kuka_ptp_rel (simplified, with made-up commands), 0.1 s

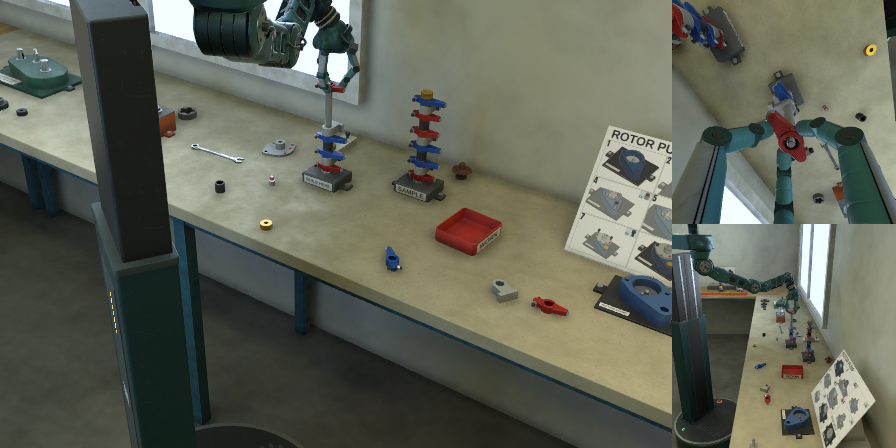R joints -56 59 47 -40 -96 -109, 466 446 273, 0 -1 -100, -92 39 -1, 30, tips 0 -22 150, 21 12 151, -20 11 150. Torso joints 772. Base. Camera -292 -1254 1037, 35 77 -53, 91 -40 2

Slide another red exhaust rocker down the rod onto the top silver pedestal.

PTP_REL {A1 -0.03, A2 0.14, A3 -2.03, A4 0.07, A5 1.44, A6 1.24}
GRIP(14.5)
